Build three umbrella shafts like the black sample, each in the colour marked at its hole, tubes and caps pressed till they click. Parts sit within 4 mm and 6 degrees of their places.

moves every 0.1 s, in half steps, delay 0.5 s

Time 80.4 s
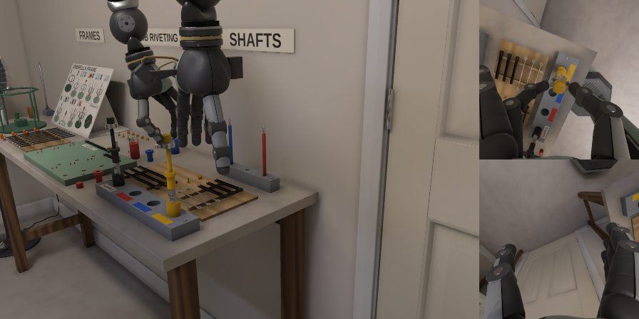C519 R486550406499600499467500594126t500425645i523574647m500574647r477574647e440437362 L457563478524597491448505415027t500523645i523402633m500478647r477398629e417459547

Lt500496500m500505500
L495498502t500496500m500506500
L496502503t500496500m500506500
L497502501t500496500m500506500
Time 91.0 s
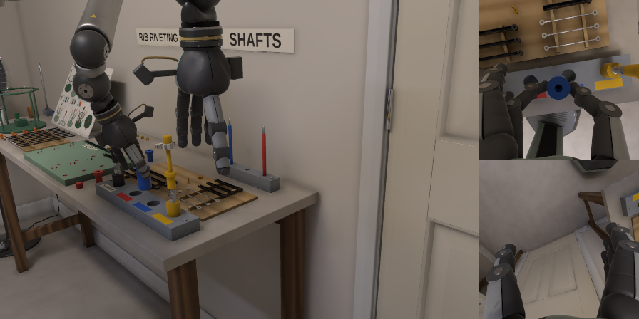C519 R486551406499600499467500594126t500425645i523574647m500574647r477574647e440438362 L436593495531593521548504412025t500522645i523422645m500479646r477422645e423481537

hold
hold
hold
L497498505
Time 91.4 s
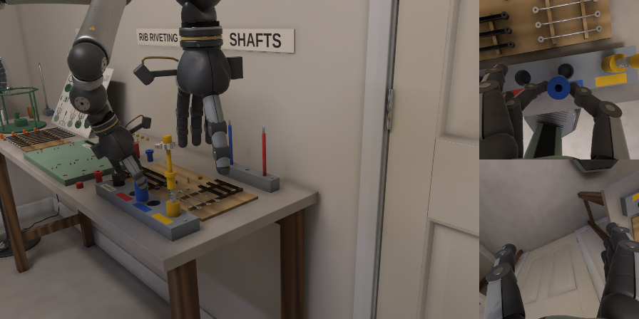C519 R486550406499600499466500594126t500425645i523574647m500574647r477574647e440437362 L436596493531593521548504412025t500522645i523422645m500479646r477422645e423484535

hold
hold
hold
L507500499
L519500499
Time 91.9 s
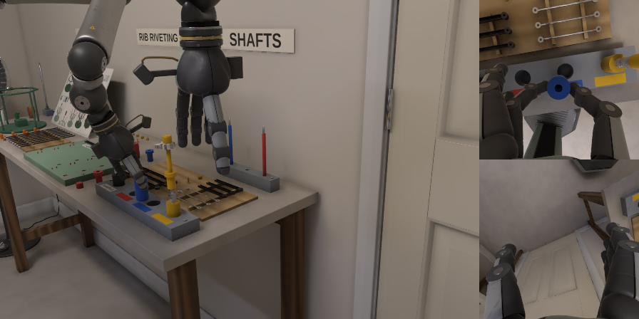C519 R486550406499600499467500594126t500425645i523574647m500574647r477574647e440437362 L436596493531593521548504412025t500522645i523422645m500479646r477422645e423484536

L525500500
L524504502
L517510503
L506518501
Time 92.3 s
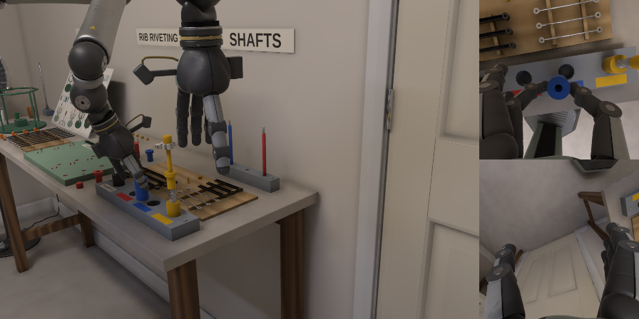C519 R486550406499600499467500594126t500425645i523574647m500574647r477574647e440437362 L436596494531593521548504412025t500522645i523422645m500479646r477422645e423484536

L500524500
L497528501t500490497m500516495
L497528501t500497499m500506498
L497524501t500501500m500499500
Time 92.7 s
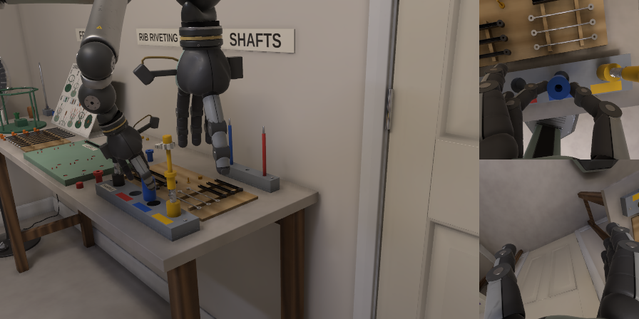C519 R486550406499600499467500594126t500425645i523574647m500574647r477574647e440437362 L441596494531593521548504412025t500522645i523422645m500479646r477422645e423484536

hold
L496502503t500501500
Lt500501500m500499500
Lt500503500m500497500
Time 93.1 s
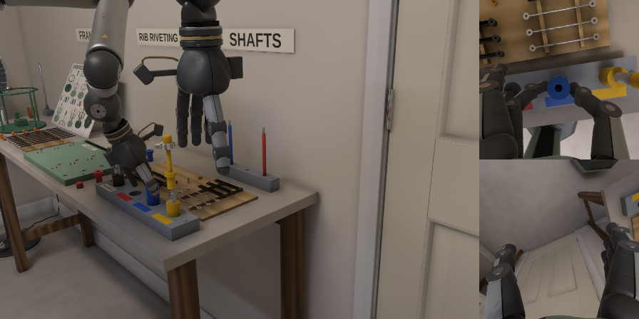C519 R486550406499600499467500594126t500425645i523574647m500574647r477574647e440437362 L442602494531593521548504412025t500522645i523422645m500479646r477422645e423487536

Lt500506500i500492496m500495500r500492496
L497496501t500506500i500486492r500486492
L498478499t500504500i500484491r500484491
L499456502t500498500i500482487m500502500r500481487
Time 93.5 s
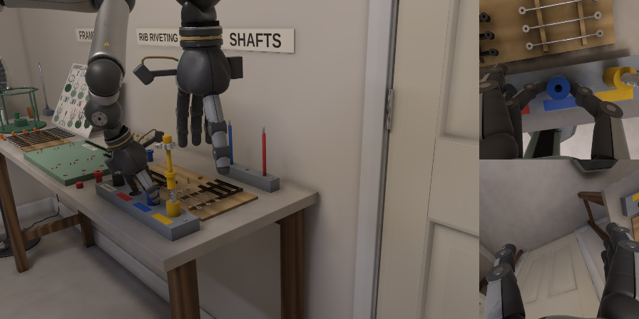C519 R486550406499600499467500594126t500425645i523574647m500574647r477574647e440437362 L442605494531593521548504412029t500524645i523422645m500477646r477422645e423490535

L505432512t500495500m500505500
L512416523
L525414541503498499500t500495500m500505500
L536420554t500495500m500505500
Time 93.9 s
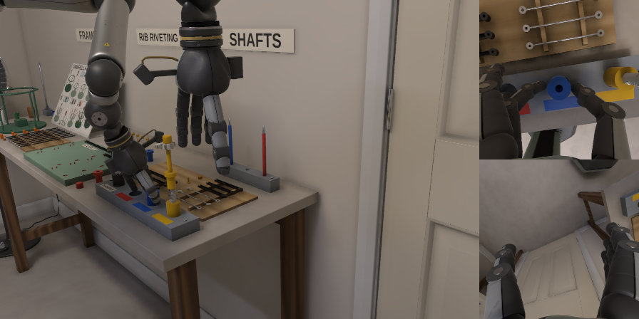C519 R486550406499600499467500594126t500425645i523574647m500574647r477574647e440437362 L442604494531593521548504412038t500529645i523413640m500473647r477413641e423489536

L545432564t500495500m500505500
L549442573t500497499i500497497m500505499r500499499
L551450577502500501500t500499500m500501500r500498498e469458551
L555454579t500498499m500503499r500499499
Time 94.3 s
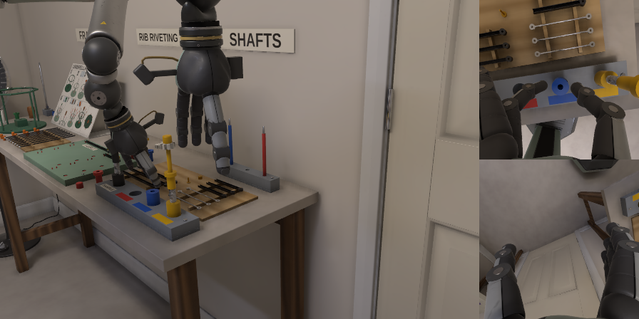C519 R486550406499600499467500594126t500425645i523574647m500574647r477574647e440437362 L444589497531593521548504412031t500525645i523401632m500477647r477399631e421476542

L555460579t500493498i500499499m500510497r500501500
L554466580502498501500t500500501i500496496m500501500r500498498
L556470584t500496499i500497497m500506498r500499499
L556474584t500502501m500495502
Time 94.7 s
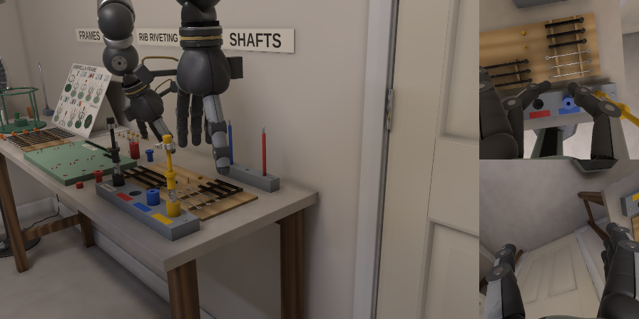C519 R486550406499600499467500594126t500425645i523574647m500574647r477574647e440437362 L453577509531592522548505413022t500521645i523401632m500481646r477399631e416468552

L556480584i500496496r500496496
L556486584503500499500i500493494
L556492584
L553500578i500496496r500498498
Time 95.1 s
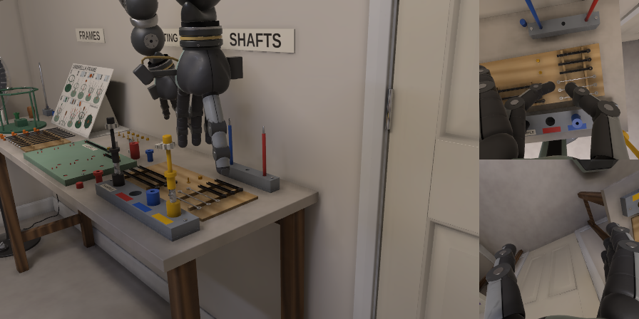C519 R486550406499600499467500594126t500425645i523574647m500574647r477574647e440437362 L466568527530592524549506413012t500517644i523402633m500487645r477402633e410462562

L539512558m500499500
L522520538
L507514516r500495495
hold
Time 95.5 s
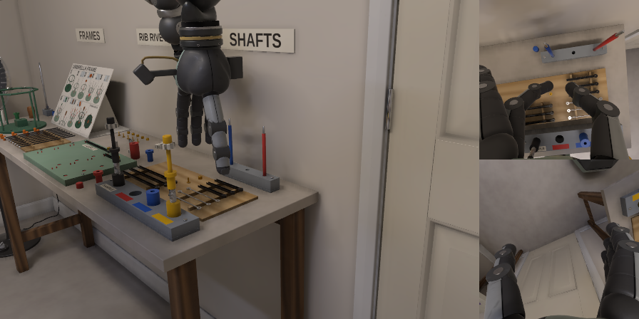C519 R486550406499600499467500594126t500425645i523574647m500574647r477574647e440437362 L479564545529592524549507413017t500519644i523402633m500483646r477401633e406461567

hold
L497498501
L497502501500498500500
L497516501
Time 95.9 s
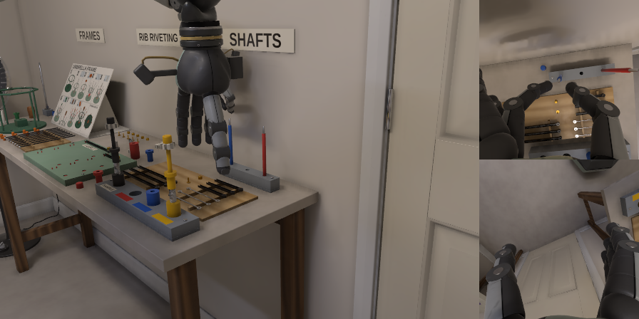C519 R486550406499600499467500594126t500425645i523574647m500574647r477574647e440437361 L488567558529592525549508413019t500519645i523398629m500482647r477403634e407465568

L497532501
L496542503
L496544503
L497542501
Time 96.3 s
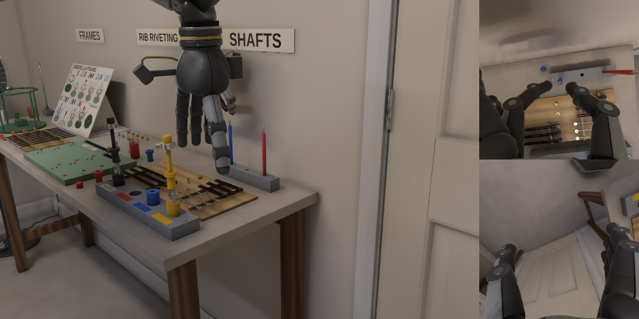C519 R486550406499600499467500594126t500425645i523574647m500574647r477574647e440437361 L488567558530592525549508413019t500519645i523398629m500482647r477402633e406465568

L497540501t500499500m500502500e506538497
L497536501t500496500m500505500e506538497
L497532501e506528494
L497518501t500496500m500505500e505520496
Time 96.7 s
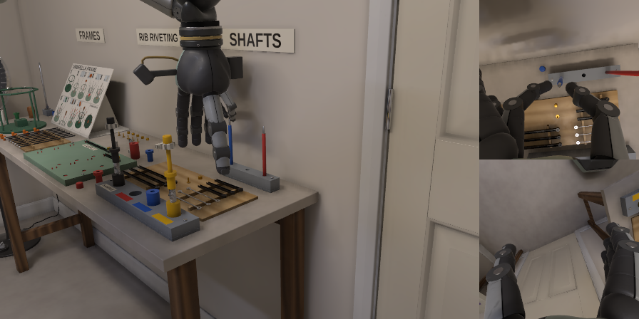C519 R486550406499600499467500594126t500425645i523574647m500574647r477574647e440437361 L488574558529592525550508414019t500519645i523398629m500482647r477402633e408469567

L497504501t500496500m500505500e505510496
Lt500496500m500505500
Lt500496500m500505500
Lt500498499m500505498
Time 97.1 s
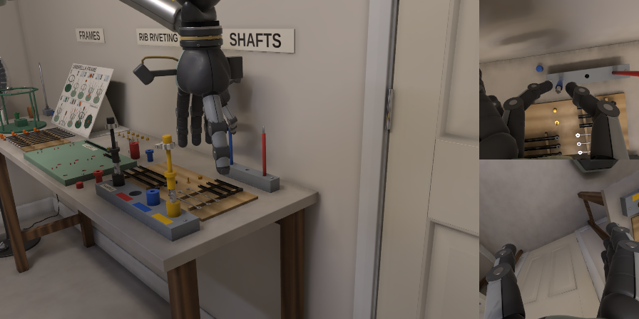C519 R486550406499600499467500594126t500425645i523574647m500574647r477574647e440437361 L488583558529592525550508414017t500518645i523398629m500484647r477402633e409476566

L497494501t500493497i500503503m500513494r500498498
L497480501t500488494i500505505m500521489r500501501
L496460500t500486494i500506505m500521489r500504503
L493446496t500485494i500506505m500521489r500505504
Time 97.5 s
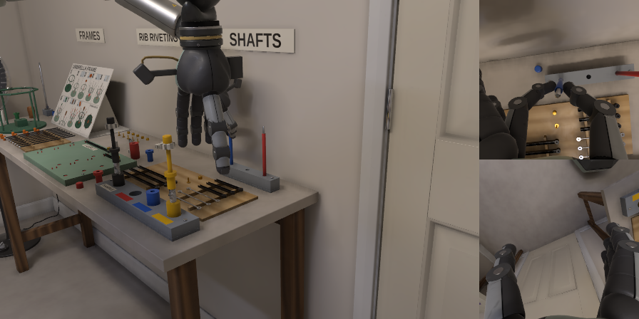C519 R486550406499600499467500594126t500425645i523574647m500574647r477574647e440437361 L488585558529592525550508414007t500514645i523398629m500489647r477402633e409478566

L488440489t500486494i500506505r500505504
L473442467i500507505r500505504
L458446444
L445458430i500505504
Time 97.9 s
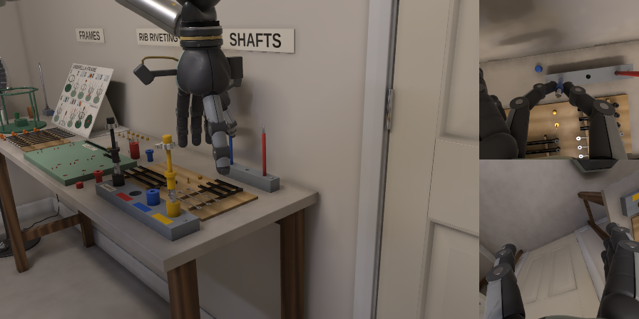C519 R486550406499600499467500594126t500425645i523574647m500574647r477574647e440437361 L489583558529592525550508414004t500513644i523400632m500491646r477404635e409475567

L438470422i500506503
L437478419
L437482417
L438486415i500505503e519480465
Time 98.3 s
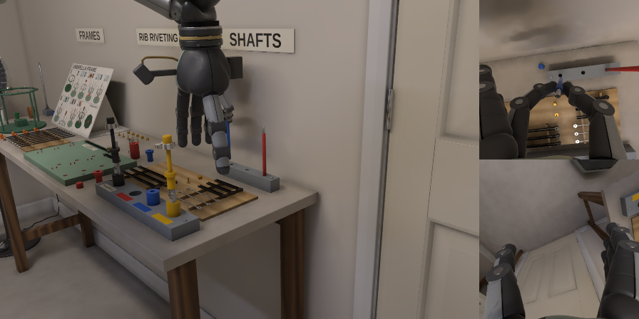C519 R486550406499600499467500594126t500425645i523574647m500574647r477574647e440437361 L486572555530592525550508413004t500512644i523407637m500491646r477409638e407469568

L438490418i500506503e524464449
L437494417e526464441
L435496416e526462432
L435502416e527476430
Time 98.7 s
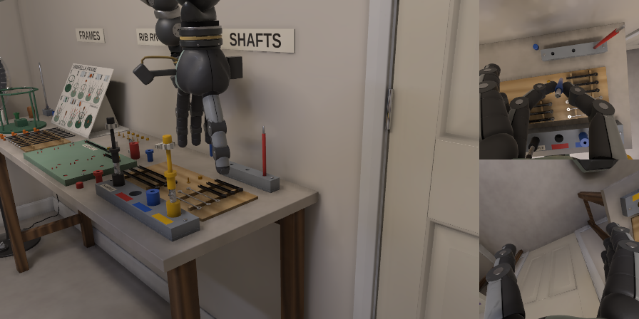C519 R486550406499600499467500594126t500425645i523574647m500574647r477574647e440437362 L472564536530592525550508414004t500512644i523415642m500491646r477413641e407463566

L437504419e526478421
L437512419e525482413
L442518427e524498420
L455526445
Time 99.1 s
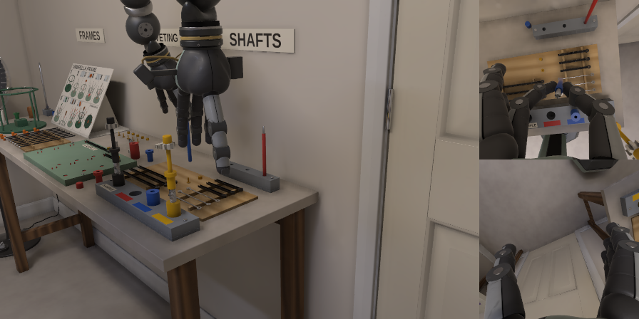C519 R486550406499600499467500594126t500425645i523574647m500574647r477574647e440437362 L461562520530592525550508414004t500512644i523420644m500491646r477413641e411457558

L472526468
L486516488
hold
L497500501
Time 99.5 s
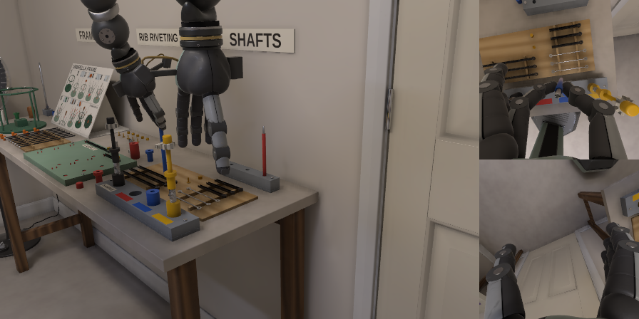C519 R486550406499600499467500594126t500425645i523574647m500574647r477574647e440437362 L448564502530592525550508414004t500512644i523421645m500491646r477413641e416452540

hold
hold
hold
L501498503
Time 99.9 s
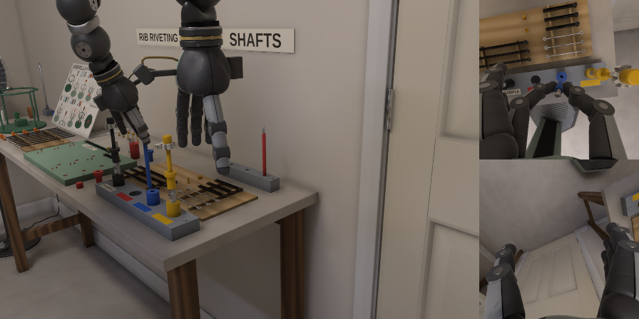C519 R486550406499600499467500594126t500425645i523574647m500574647r477574647e440437362 L441568494529592525550508414004t500512644i523421645m500491646r477413641e420455531

L503500506
L503504506
L501506503
L499508502
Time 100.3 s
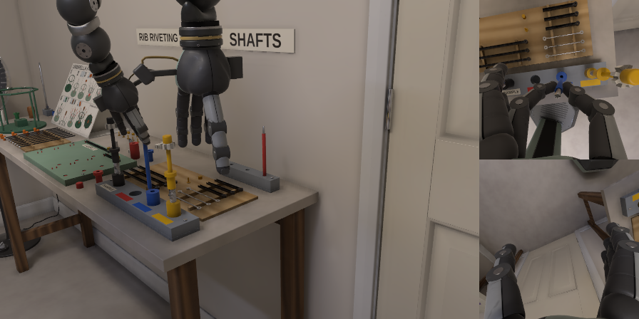C519 R486550406499600499467500594126t500425645i523574647m500574647r477574647e440437362 L441569493529592525550508414004t500512644i523421645m500491646r477413641e420455531

L499508502
L497508501
L497508501
L497510501
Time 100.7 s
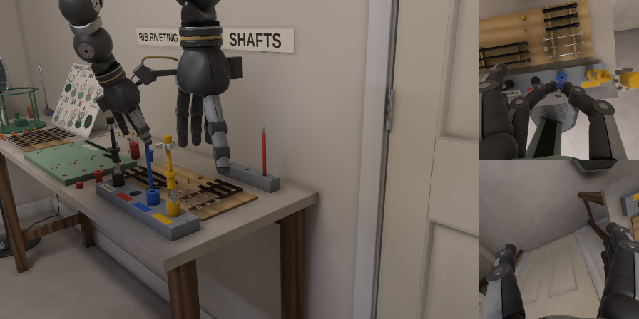C519 R486550406499600499467500594126t500425645i523574647m500574647r477574647e440437362 L442569494529592525550508414004t500512644i523421645m500491646r477413641e420456532

L497510501
L497510501
L496510503
L496508503t500493497m500511495r500499499
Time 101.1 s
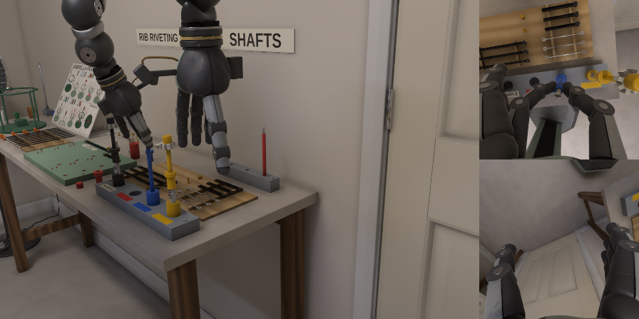C519 R486550406499600499467500594126t500425645i523574647m500574647r477574647e440437362 L442571494529592525550508414004t500512644i523421645m500491646r477413641e420457532

L497508501t500501500m500501500r500499500
L497506501m500499500
Lt500501500r500499499
Lm500500499
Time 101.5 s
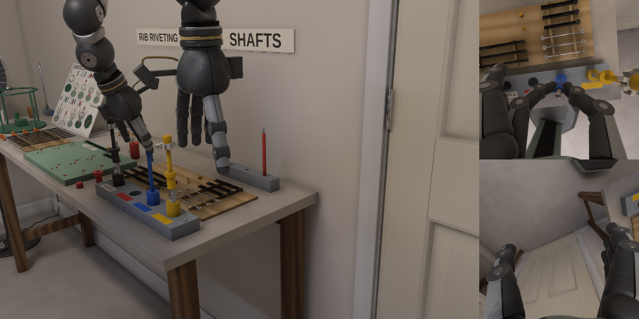C519 R486550406499600499467500594126t500425645i523574647m500574647r477574647e440437362 L442574494529592525550508414004t500512644i523421645m500491646r477413641e421459531

Lt500501500m500499500
Lt500505500i500498499m500495500r500499499
Lt500508500i500488493m500492500r500492495
Lt500506500i500486492m500494500r500488492
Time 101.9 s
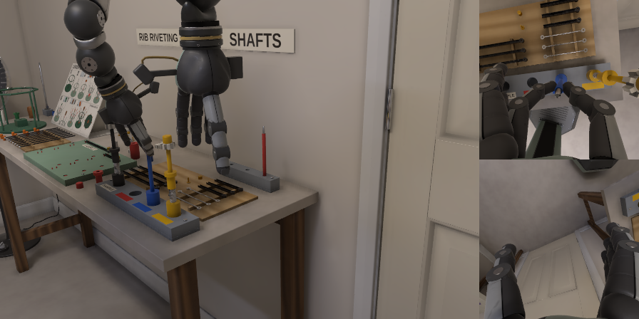C519 R486550406499600499467500594126t500425645i523574647m500574647r477574647e440437362 L442576494529592525550508414007t500514645i523421645m500489647r477413641e422460531

Lt500503500i500486492r500489492
Li500488492r500493494
Li500490492r500495495
Li500494495r500497497
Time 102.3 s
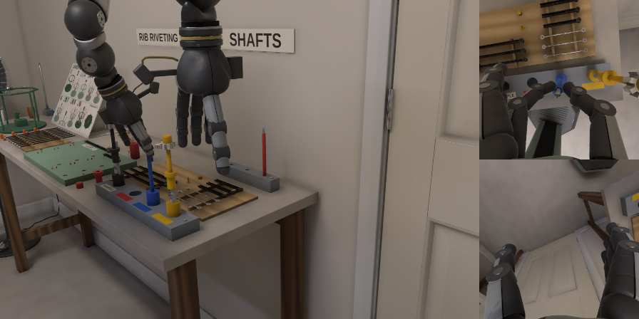C519 R486550406499600499467500594126t500425645i523574647m500574647r477574647e440437362 L442576494529592525550508414012t500516645i523420644m500486647r477413641e422460531

Lr500497498
Li500496496
L497490501r500496496
L497468501
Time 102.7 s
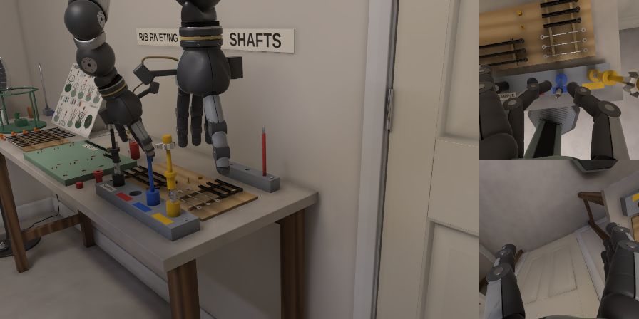C519 R486550406499600499467500594126t500425645i523574647m500574647r477574647e440437362 L442576494529592525550508414021t500521645i523404635m500481647r477401633e422460531

L497444501t500502500m500498500
L497426501i500498498e477430501
L491426511m500498500e469418499
L482438531503496499500
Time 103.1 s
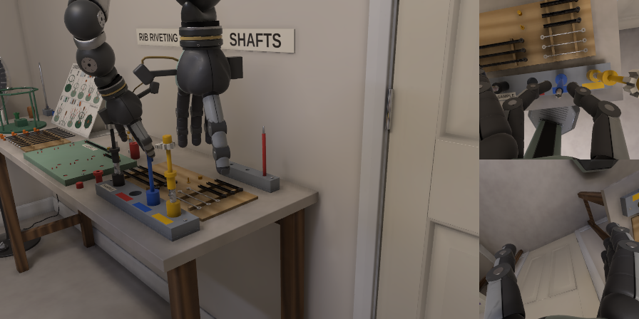C519 R486550406499600499467500594126t500425645i523574647m500574647r477574647e440437362 L442576494529592525550508414021t500521645i523399631m500481647r477400632e421460531

L471456557503492499500i500498498
L460472583501490498500
L453482600501490498500
L452492603501488498500i500497498e459486578
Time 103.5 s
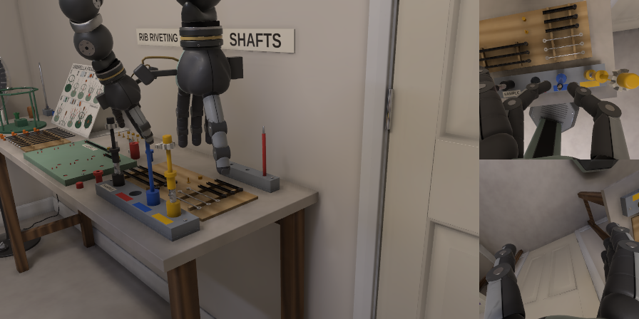C519 R486550406499600499467500594126t500425645i523574647m500574647r477574647e440437362 L442565494529592525550508414023t500522645i523401633m500480647r477398629e419451532

L451498601503486499500
L451502601504486497500i500496497
L453504597504486497500i500496496
L452508599504484497500
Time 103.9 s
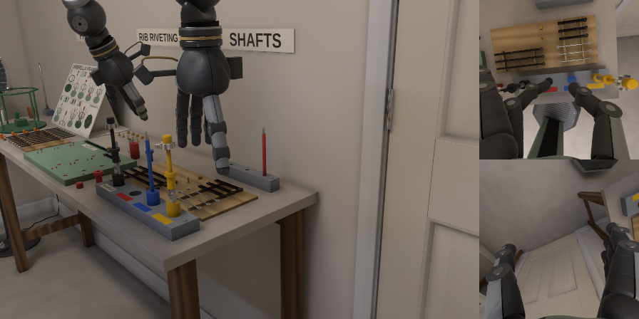C519 R486550405499600499467500594126t500425645i523574647m500574647r477574647e440437362 L437555505529592528554508416025t500522645i523403634m500479647r477398629e411441541

L452512602504482497500i500497497e442512575
L452514603504482497500i500498498e431530587
L453514600504484497500e415570608
L452516599504484497500e404576602
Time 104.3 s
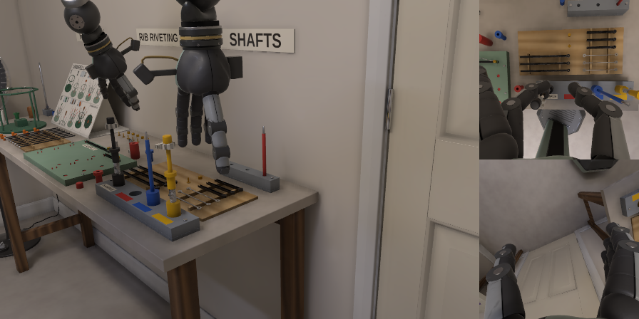C519 R486550406499600499466500594126t500425645i523574647m500574647r477574647e440437362 L427554528528591532561508422025t500522645i523401632m500479647r477398629e402439558

L451520601505482496500e397558582
L454520598505482496500i500497498e392544563
L454522598505482496500e380550555
L454526598504482497500i500496496e374560545
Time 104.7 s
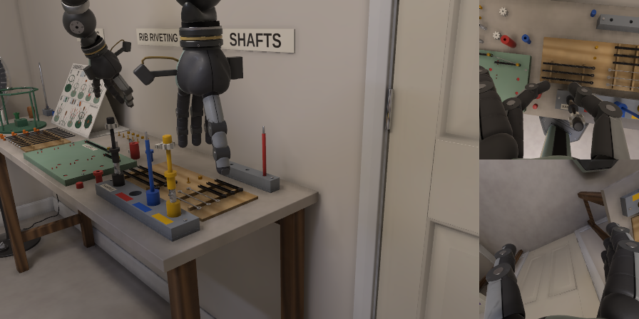C519 R486550406499600499467500594126t500425645i523574647m500574647r477574647e440438362 L416557552525589537572509431025t500522645i523401633m500479647r477398629e384447582

L453530597504482497500i500497497e371570534
L456530595505482496500e370580519
L456534595505484496500e371588506
L455538594504484497500e381576491
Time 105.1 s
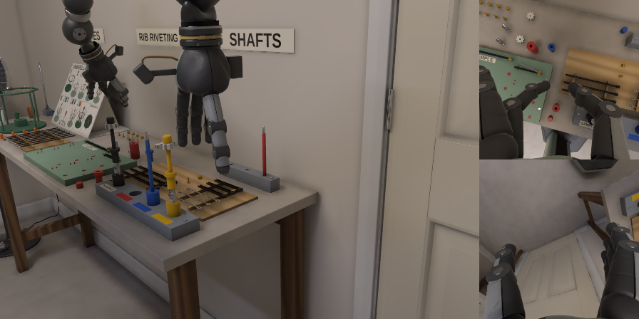C519 R486550406499600499467500594126t500425645i523574647m500574647r477574647e440437362 L406562574522588542580509441025t500523645i523401632m500479647r477398629e359459598

L456538592504484497500
L458544589504484497500
L461550586505486496500e445520483
L462558584505488496500e461508488
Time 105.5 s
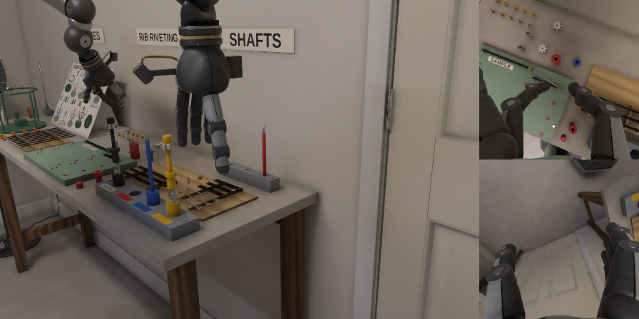C519 R486550406499600499467500594126t500425645i523574647m500574647r477574647e440437362 L398567592518587546587508451025t500523645i523398630m500479647r477398629e337472602

L465564575502488497500e487500495
L471576564502488497500
L481576547502492497500
L491566525502494497500
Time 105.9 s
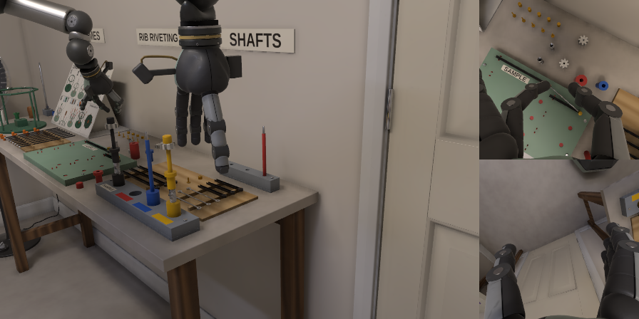C519 R486550406499600499467500594126t500425645i523574647m500574647r477574647e440437362 L387578615513585551593508463025t500523645i523398629m500479647r477398629e312485599

L497544505
L499520497
hold
hold
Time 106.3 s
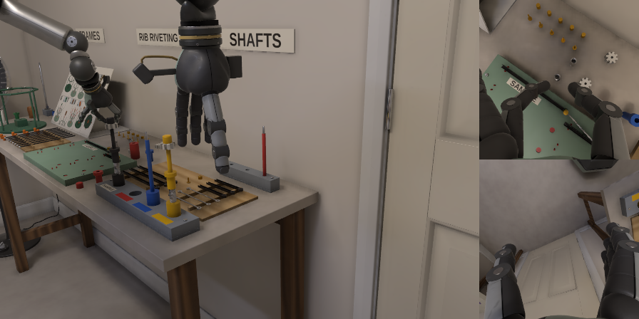C519 R486550406499600499467501594126t500425645i523574647m500574647r477574647e440437362 L380593631509584554596507472025t500523645i523398629m500479647r477398629e312485599

hold
hold
hold
L502498497
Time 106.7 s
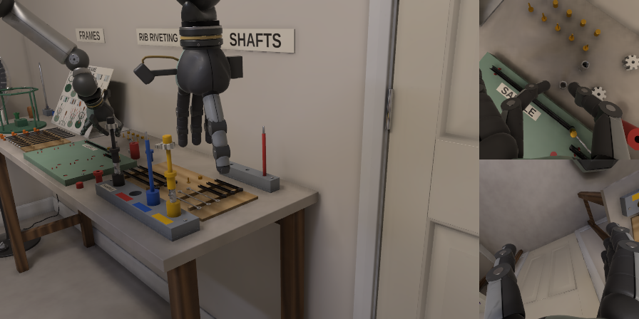C519 R486550406499600499466501594126t500425645i523574647m500574647r477574647e440437362 L379602634509584554596506474025t500523645i523398629m500479647r477398629e316486600

hold
L500498496
hold
hold
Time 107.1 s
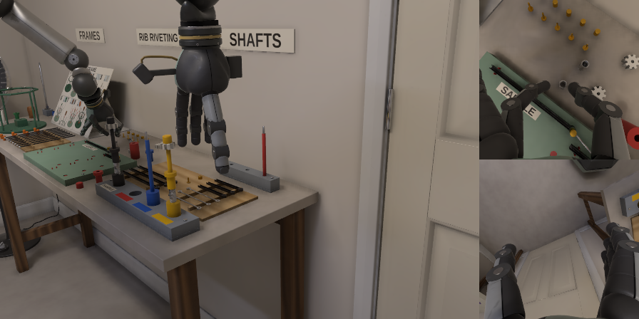C519 R486550406499600499467501594126t500425645i523574647m500574647r477574647e440437362 L379602633510584554596506474025t500523645i523398629m500479647r477398629e316486600

L503510504
L508524507
L506532506
L502534501t500499500m500502500e529516502
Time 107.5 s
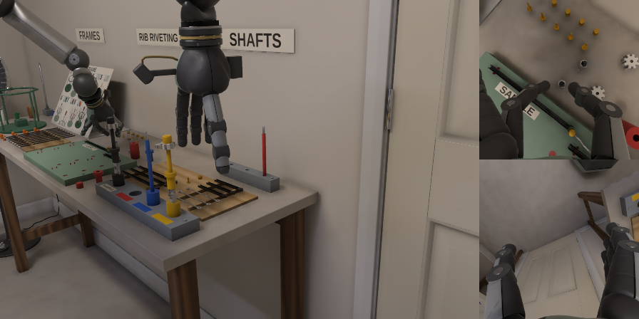C519 R486550406499600499467501594126t500425645i523574647m500574647r477574647e440437362 L380602633510584554596506474025t500523645i523398629m500479647r477398629e317486600

L498532499t500495500m500505500e520518502
L497524498m500505500e519518499
L499510497t500495500m500505500
Lt500495500m500506500
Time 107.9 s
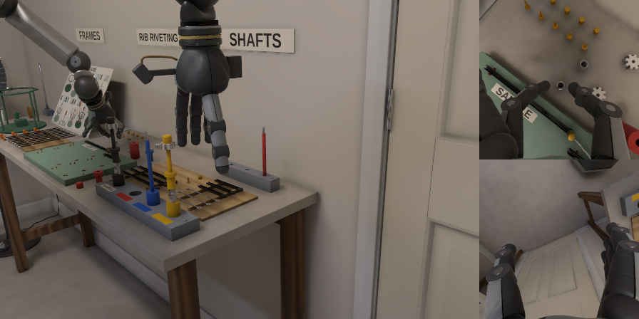C519 R486550406499600499467501594126t500425645i523574647m500574647r477574647e440437362 L381604634510583554596506474025t500523645i523398629m500479647r477398629e320487601

Lt500495500m500506500
L498498499t500495500m500506500
Lt500498499m500505498r500500501
L498496499t500494497i500504504m500512494r500503503
